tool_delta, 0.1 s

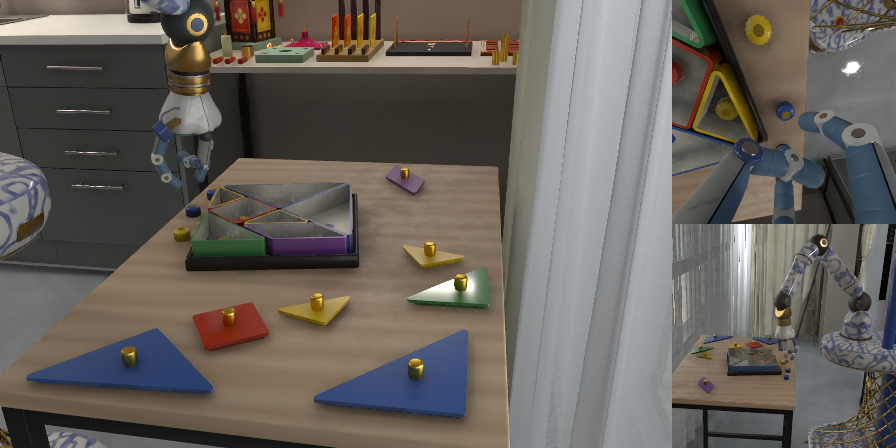R -239 345 991, -11 99 11, -70 -16 70, 34, tips 0 26 109, 21 12 147, -21 12 146. Base. Camera 409, -1 40 92, 100 3 0

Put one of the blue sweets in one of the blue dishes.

R500497518500500500501t500500500i500500500m500500500
